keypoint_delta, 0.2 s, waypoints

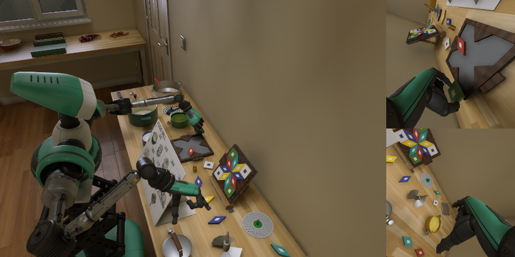R -16 753 575, 20 89 -41, 90 -1 43, 72, tips 15 -12 123, 15 106 124, 6 43 74, -10 40 66, -21 39 60. L 19 1007 1376, 43 87 23, -37 -7 93, 28, tips 15 -17 125, 15 -75 125, 7 -45 63, -10 -42 57, -22 -41 51. Base. Camera 1073, -1 59 81, 100 2 0

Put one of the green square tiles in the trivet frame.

R499500501505499501497499497t500500500i500500500m500500500r500500500l500501501 L487514475506501488493500516t501484498i502515498m500500500r501501501l500500500 B500500500
